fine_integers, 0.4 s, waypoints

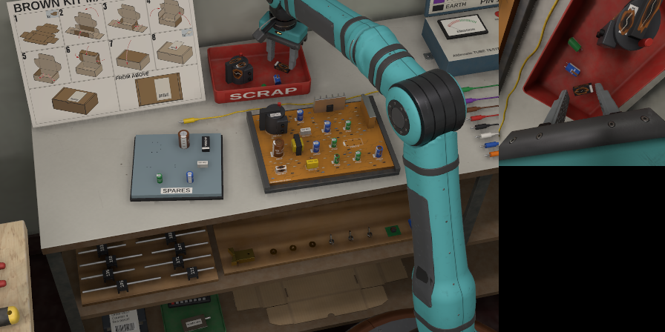R 803 229 848, 0 0 -100, 63 77 0, 50. Camera -687 559 2287, 62 -10 -77, -16 -99 1
80258,22940,84769,-10569,-29556,50,4968

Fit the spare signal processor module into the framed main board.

70246,30210,87903,-7333,-30564,30,4968
